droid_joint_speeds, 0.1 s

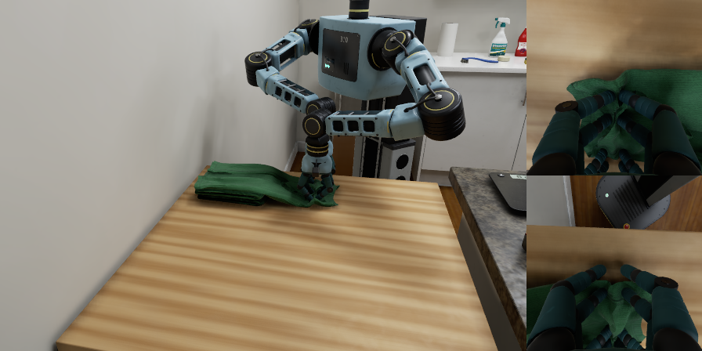R joints 73 -10 -107 93 -108 77 143, 262 131 867, 0 1 -100, -81 58 0, 18, tips 18 -18 131, 19 16 130, -19 18 130, -19 -18 130. L joints 41 66 -72 128 -121 80 26, 330 227 866, -1 -1 -100, 82 -58 0, 1, tips 19 12 127, 19 -6 125, -19 -9 127, -19 10 127. Torso joints 759. Base. Camera 909 1109 1425, -38 -82 -43, -90 43 -2

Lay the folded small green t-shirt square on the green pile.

[0.01, 0.03, 0.00, 0.00, 0.01, -0.01, -0.03, 0.98, 0.000, 0.000, 0.000, 0.000, 0.000, 0.000, 0.000, 0.000, 0.000, 0.000, 0.000, 0.000, 0.00, -0.04, 0.00, -0.05, 0.00, 0.00, -0.01, 1.00, 0.000, -0.011, 0.003, 0.000, 0.000, 0.000, 0.000, 0.011, 0.005, 0.000, -0.009, 0.003, 0.000, 0.000, 0.000, 0.00]
